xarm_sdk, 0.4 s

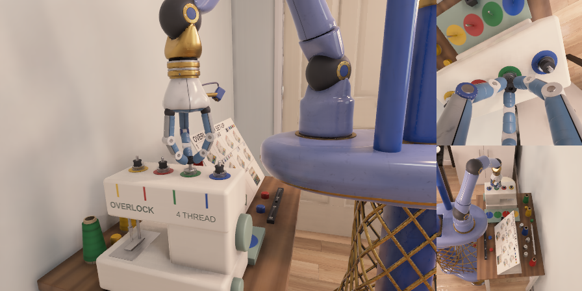R 318 335 277, 0 0 -100, -57 82 0, 12, tips 0 -12 146, 13 8 146, -12 7 146. Base. Camera 88 794 414, 33 -91 -23, -94 -33 -4
arm.set_servo_cartesian([317.8, 335.4, 277.0, -179.9, 0.2, -145.2])
arm.set_gripper_position(70)
arm.move_thumb(0.0, -12.5, 145.9)
arm.move_index(13.3, 7.6, 146.0)
arm.move_middle(-11.8, 6.7, 146.2)
base.move(0.0, 0.0, 0.0)

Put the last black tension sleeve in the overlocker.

arm.set_servo_cartesian([318.0, 335.7, 267.3, -179.9, 0.3, -145.2])
arm.set_gripper_position(1)
arm.move_thumb(0.0, -3.4, 141.6)
arm.move_index(0.6, 0.3, 138.5)
arm.move_middle(0.9, 0.7, 139.1)
base.move(0.1, -0.1, 0.0)
